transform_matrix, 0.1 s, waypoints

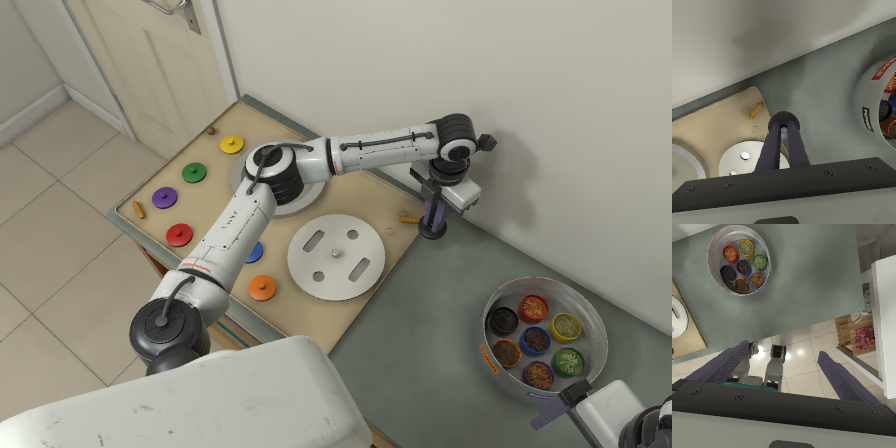R 416 -144 1155, 0 0 -100, 0 -100 0, 128. L 567 333 914, 0 1 -100, 21 -98 -1, 12. Base. Camera 155 -80 1808, 22 48 -85, 89 -46 -3
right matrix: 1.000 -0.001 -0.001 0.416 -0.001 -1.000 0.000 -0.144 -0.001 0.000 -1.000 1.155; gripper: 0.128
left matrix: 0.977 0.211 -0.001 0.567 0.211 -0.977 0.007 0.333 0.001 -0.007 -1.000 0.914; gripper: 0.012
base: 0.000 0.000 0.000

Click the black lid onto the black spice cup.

right matrix: 1.000 -0.001 0.000 0.416 -0.001 -1.000 0.000 -0.145 0.000 0.000 -1.000 1.155
left matrix: 0.992 0.125 -0.002 0.574 0.125 -0.992 -0.002 0.283 -0.002 0.002 -1.000 0.919; gripper: 0.000
